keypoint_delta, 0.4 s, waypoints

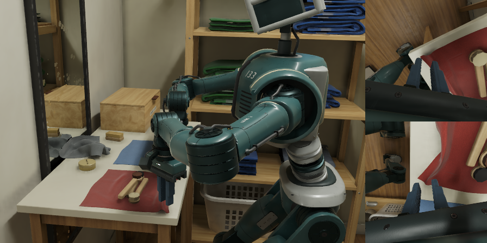R -11 491 1111, -1 100 1, -98 -1 -21, 22. L -34 499 901, 1 100 0, -69 1 72, 19. Base. Camera 542, 1 30 95, 100 -2 0

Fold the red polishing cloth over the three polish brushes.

R500518499500500501500500499 L500514501494501504501501498
